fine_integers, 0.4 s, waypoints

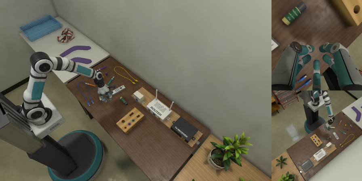R 532 -128 893, -2 -30 -95, -99 15 -3, 31, tips 0 -23 147, 22 -7 147, 14 19 147, -14 19 147, -22 -7 147. Base. Camera 195 -902 2049, 39 46 -80, 72 -70 -5
53188,-12779,89347,18976,-22085,3247,3093,0,-2343,14654,2201,-679,14683,1395,1877,14685,-1395,1900,14683,-2187,-719,14665,0,0,0

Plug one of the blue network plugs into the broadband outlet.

51490,-7576,89080,13507,-25458,3411,3080,0,-2304,14705,2238,-681,14698,1425,1900,14699,-1394,1877,14715,-2222,-730,14679,2,-1,-2
